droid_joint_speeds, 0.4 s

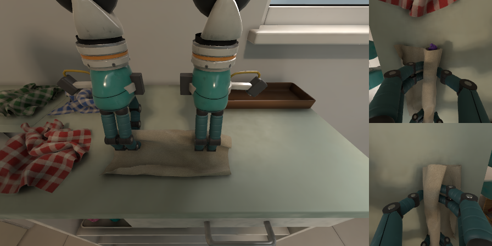R joints 81 36 -83 101 80 -78 -97, 389 -39 833, -3 0 -100, -100 2 3, 20, tips 0 -19 145, 12 19 146, -12 18 146. L joints 103 43 -114 107 -84 52 77, 389 107 834, -5 0 -100, 100 -1 -5, 15, tips 0 16 144, 12 -17 145, -12 -16 146. Torso joints 486. Base. Head 0 42. Camera 192 0 1050, 74 0 -67, 0 -100 0

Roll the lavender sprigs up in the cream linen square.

[0.02, 0.01, 0.02, -0.01, 0.05, -0.03, -0.02, 0.96, 0.000, 0.003, -0.001, 0.000, 0.000, 0.000, 0.000, 0.000, 0.000, 0.01, 0.01, 0.03, -0.02, 0.07, 0.04, -0.05, 0.92, 0.000, -0.002, 0.000, 0.000, 0.003, 0.000, 0.000, 0.003, 0.000, 0.000, 0.000, 0.000, 0.000, 0.00, 0.00]
